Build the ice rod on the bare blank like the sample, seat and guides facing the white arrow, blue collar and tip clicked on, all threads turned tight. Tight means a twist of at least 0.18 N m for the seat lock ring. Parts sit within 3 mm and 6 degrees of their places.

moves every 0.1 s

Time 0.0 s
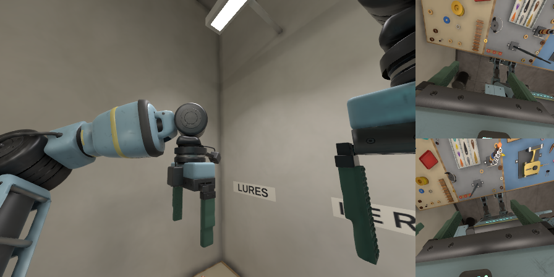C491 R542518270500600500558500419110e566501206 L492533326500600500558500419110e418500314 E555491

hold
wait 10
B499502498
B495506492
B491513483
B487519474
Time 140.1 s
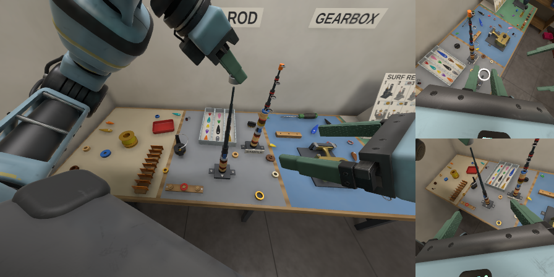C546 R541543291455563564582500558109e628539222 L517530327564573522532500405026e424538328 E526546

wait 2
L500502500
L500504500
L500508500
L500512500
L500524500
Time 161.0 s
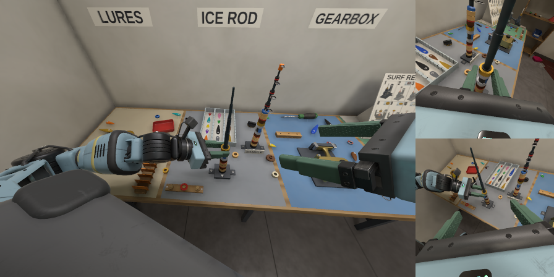C546 R541543291455563564582500558109e628539222 L515590326588538530532500405031e391581303 E526546

L512500500
L522500505
L528500506
L526500507
L516499507
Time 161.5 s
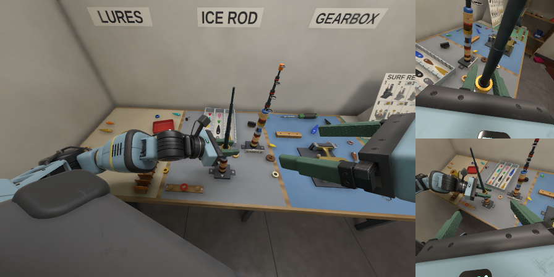C546 R541543291455563564582500558109e628539221 L524591328588538530532500405032e402586306 E526546

L503499507
L489499502
L478500496
L472500494
L473501494
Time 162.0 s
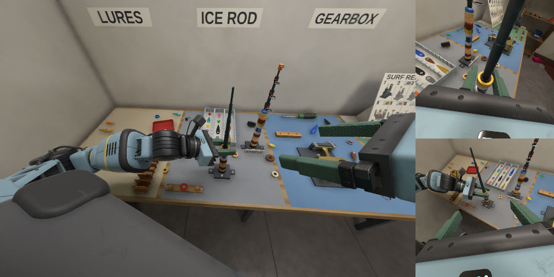C546 R541543291455563564582500558109e628539222 L519590328588538529532500405032e396583305 E526546

L484500494
L496501494
L511501499
L522500504e523509510
L528499507
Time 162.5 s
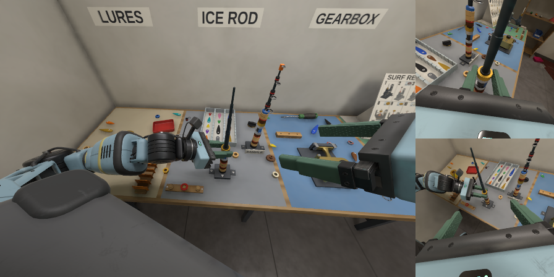C546 R541543291455563564582500558109e628539221 L520591327588538530532500405032e396584304 E526546

L526499507
L516500507
L503500507
L489499502
L478499497
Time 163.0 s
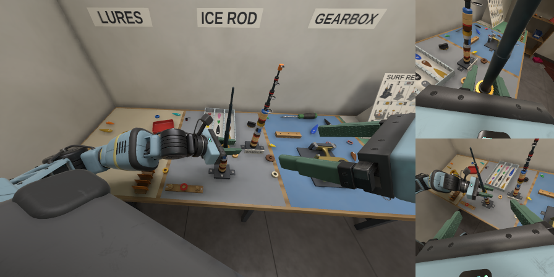C546 R541544291455563564582500558109e628539222 L525591330588538529532500405032e401585307 E526546

L472500494
L473501494
L484501494
L496501495
L510501499
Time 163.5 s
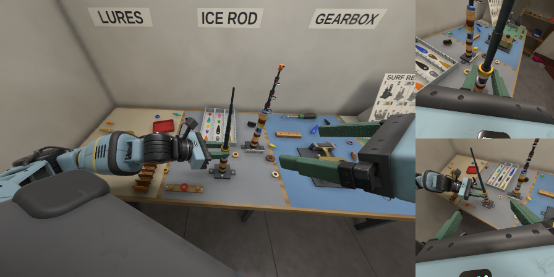C546 R541544291455563564582500558109e628539222 L515591326588538530532500405031e392582303 E526546

L522500504
L528499506
L527499507
L516499507
L503499506
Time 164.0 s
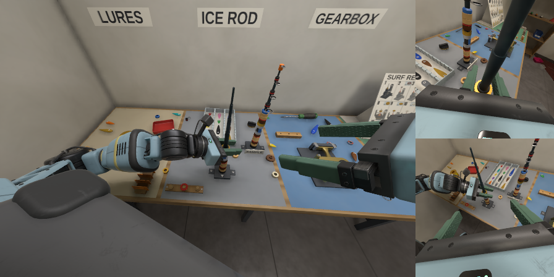C546 R541544291455563564582500558109e628539221 L526591329588538530532500405032e403587307 E526546

L488500502
L478500497
L472500494
L473501494
L483501494
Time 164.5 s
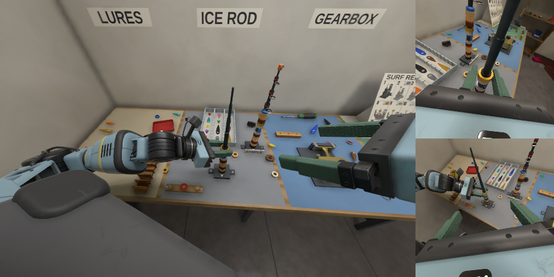C546 R541544291455563564582500558109e628539222 L518591327588538529532500405032e393583303 E526546

L494501494
L509500499
L522500504
L528500506e529510513
L527501507
